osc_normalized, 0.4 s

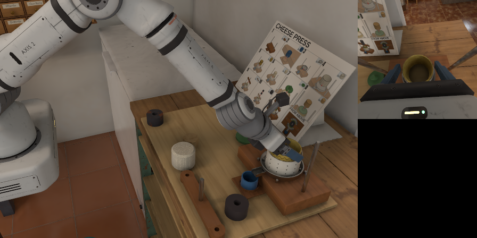R 751 -259 131, 74 2 -67, 2 -100 0, 90. Camera 274 -793 694, 26 77 -58, 95 -33 -1

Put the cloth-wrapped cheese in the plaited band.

[-0.251, 0.009, 0.072, 0.007, 0.018, 0.028, -0.56]
